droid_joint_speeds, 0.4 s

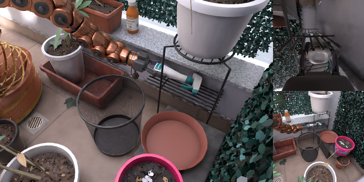R joints 18 30 -5 14 33 -16 -22, 893 -270 289, 84 -52 -16, 52 85 -6, 50. Torso joints 90. Camera 652 -895 919, 12 65 -75, 98 -20 -1

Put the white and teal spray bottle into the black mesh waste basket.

[0.23, -0.23, -0.18, 0.26, -0.31, 0.05, 0.56, 0.57, 0.000]
